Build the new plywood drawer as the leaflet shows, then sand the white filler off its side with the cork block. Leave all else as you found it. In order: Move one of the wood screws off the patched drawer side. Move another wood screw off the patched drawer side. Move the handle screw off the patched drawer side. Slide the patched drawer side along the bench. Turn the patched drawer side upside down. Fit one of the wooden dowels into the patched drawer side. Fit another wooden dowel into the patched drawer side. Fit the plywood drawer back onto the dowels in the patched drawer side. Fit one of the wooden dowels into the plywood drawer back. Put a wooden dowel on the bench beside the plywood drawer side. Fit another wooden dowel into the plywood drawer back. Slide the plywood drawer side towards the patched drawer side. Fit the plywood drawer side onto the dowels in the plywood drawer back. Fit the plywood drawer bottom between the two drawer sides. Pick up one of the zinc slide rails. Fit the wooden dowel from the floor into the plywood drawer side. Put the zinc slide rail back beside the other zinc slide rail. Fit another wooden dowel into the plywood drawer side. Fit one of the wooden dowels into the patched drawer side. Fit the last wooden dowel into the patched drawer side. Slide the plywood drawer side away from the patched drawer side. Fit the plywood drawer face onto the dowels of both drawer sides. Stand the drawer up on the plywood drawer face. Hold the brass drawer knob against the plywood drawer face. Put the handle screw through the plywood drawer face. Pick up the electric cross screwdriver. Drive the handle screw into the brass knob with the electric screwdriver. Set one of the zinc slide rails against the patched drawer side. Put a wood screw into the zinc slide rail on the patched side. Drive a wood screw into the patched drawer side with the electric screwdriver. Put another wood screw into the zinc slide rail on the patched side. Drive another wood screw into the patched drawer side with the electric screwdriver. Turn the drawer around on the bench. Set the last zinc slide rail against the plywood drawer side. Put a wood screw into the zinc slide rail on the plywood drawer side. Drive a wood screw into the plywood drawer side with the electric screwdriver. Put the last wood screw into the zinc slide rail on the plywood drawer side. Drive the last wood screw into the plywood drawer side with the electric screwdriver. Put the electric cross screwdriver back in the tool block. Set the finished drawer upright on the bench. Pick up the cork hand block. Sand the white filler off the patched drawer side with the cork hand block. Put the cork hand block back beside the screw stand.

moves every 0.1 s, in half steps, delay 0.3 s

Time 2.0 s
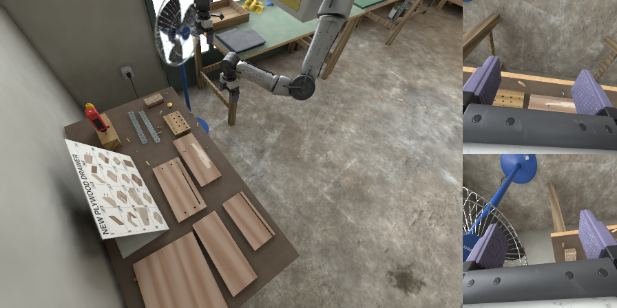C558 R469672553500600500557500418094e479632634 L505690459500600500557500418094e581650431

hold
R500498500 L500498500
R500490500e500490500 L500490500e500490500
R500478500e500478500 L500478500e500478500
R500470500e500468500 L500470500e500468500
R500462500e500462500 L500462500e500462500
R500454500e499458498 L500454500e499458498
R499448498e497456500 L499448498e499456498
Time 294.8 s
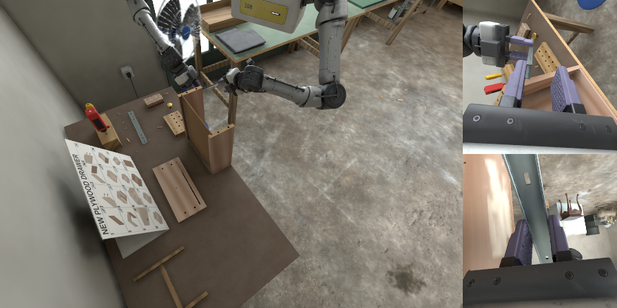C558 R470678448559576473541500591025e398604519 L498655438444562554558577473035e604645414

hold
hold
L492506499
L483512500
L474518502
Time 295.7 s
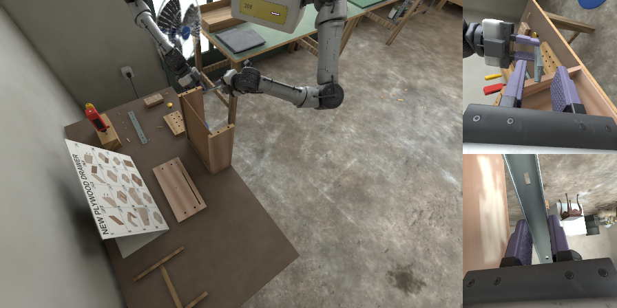C558 R472679448559576473541500591025e399605516 L495657438443562555558577473035e601645414

L481520519
L488512511
hold
hold
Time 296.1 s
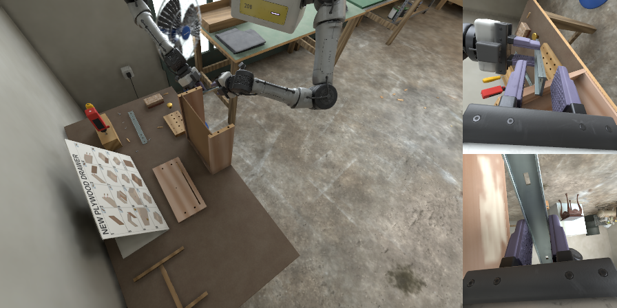C558 R472679448559576473541500591025e399605515 L490662441444562555558577473035e597648416

L500500500500500500465
hold
hold
hold
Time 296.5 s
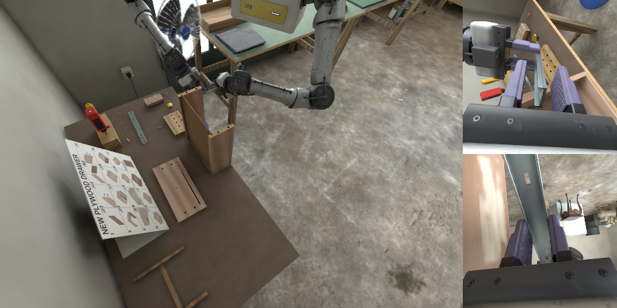C558 R472679448559576473541500591025e399605515 L489664442443562554558577473035e595649417

hold
hold
L500498500
hold
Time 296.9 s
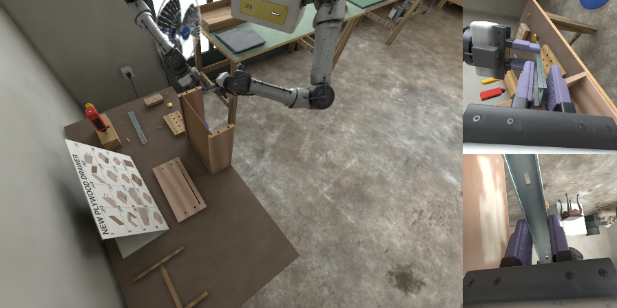C558 R472679448559576473541500591025e399605515 L488664442443562554558577473014e595649417

hold
hold
R500500500500500500520
hold
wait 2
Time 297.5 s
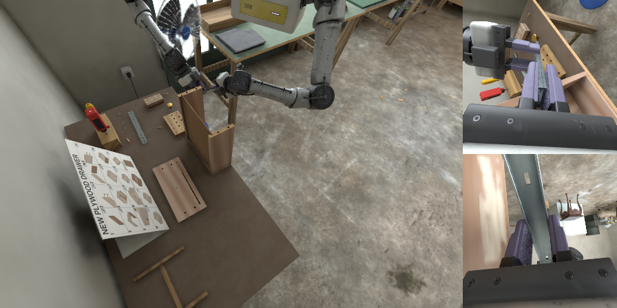C558 R472679448559576473541500591025e399605516 L488664442444562554558577473009e595649417

hold
hold
R491488504
R474468512
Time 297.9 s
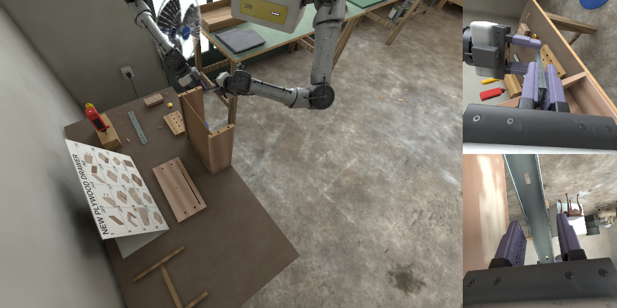C558 R472679448559576473541500591045e399605516 L488664442444562554558577473009e595649417

R460452517
R457448519
R471458514
R488480507
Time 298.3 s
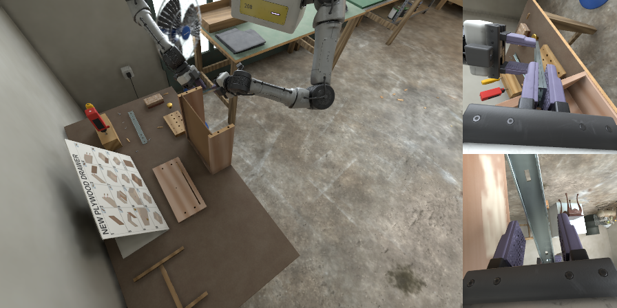C558 R470676449559576473541500591045e398603519 L489664442444562554558577473009e595649417

R498496501
hold
hold
R515512507499492513515 L521506505
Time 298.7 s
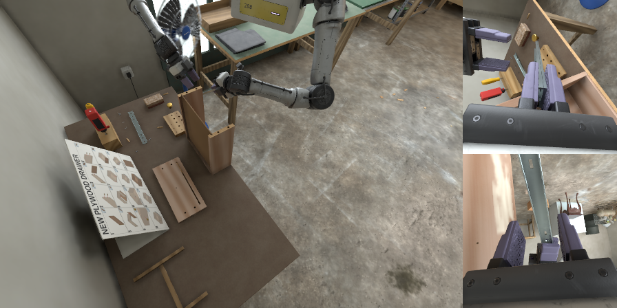C558 R464668452559576473541500591045e396598527 L488664442444562554558577473009e595649417

R532528516495482526500 L545516511
R553542525491470539500 L575526517
R565552534490464547500 L589530524
R569554534486460552500 L598532525
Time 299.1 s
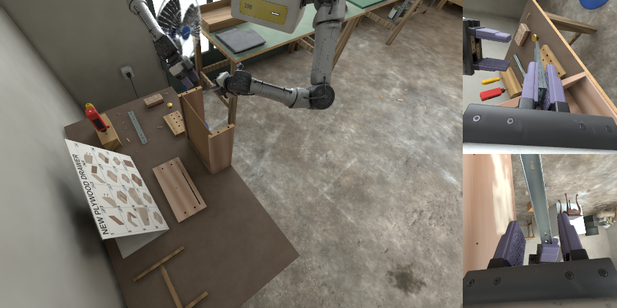C558 R464669452557578474539502592045e396598526 L490664443444562554558577473009e597649417

R571556532483456555500 L602534524
R572554531482454553500 L602534524
R572554531481454551500 L603534526
R571552530478454548500 L602534527498502497500
